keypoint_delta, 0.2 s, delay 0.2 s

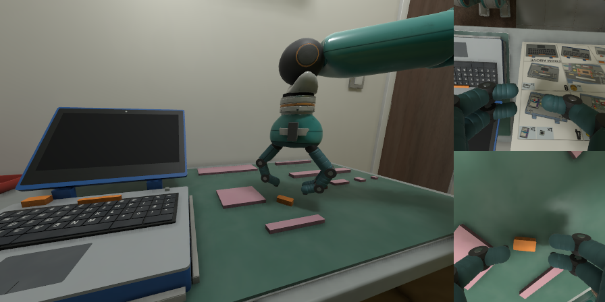R 128 130 288, 0 100 0, 88 0 -48, 40, tips 0 -29 129, 12 28 131, -12 28 131. L -400 -85 84, -1 100 0, -97 -1 -25, 24, tips 0 22 129, 12 -20 131, -12 -20 130. Base. Camera 165, 0 18 98, 100 0 0

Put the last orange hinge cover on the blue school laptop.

R494513502500500499501500500t500500500i500500500m500500501 L500500500504500501496500499t500501500i500500500m500500500 B500500500
